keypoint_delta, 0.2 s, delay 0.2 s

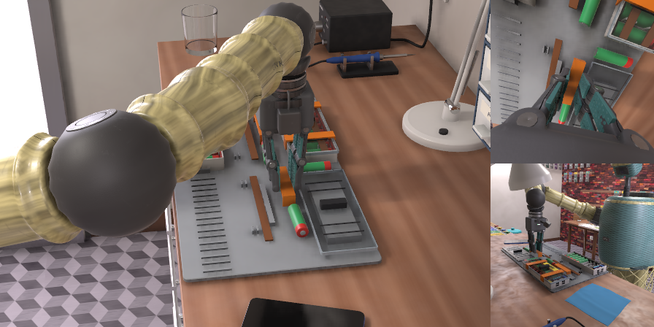R 47 663 1084, 0 100 0, 99 0 13, 19. Camera 713, -1 51 86, 100 2 0

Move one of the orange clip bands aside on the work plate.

R456467478508500500490500498
